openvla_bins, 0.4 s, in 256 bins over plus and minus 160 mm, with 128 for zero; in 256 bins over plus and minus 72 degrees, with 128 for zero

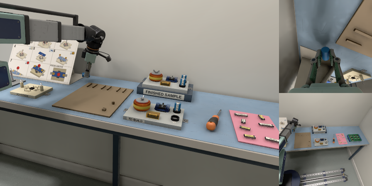R -291 -109 1114, -32 81 49, 9 54 -84, 24. Base. Camera 388, 6 -92 -38

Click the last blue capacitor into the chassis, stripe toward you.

182 145 80 127 137 132 0 128 128 128
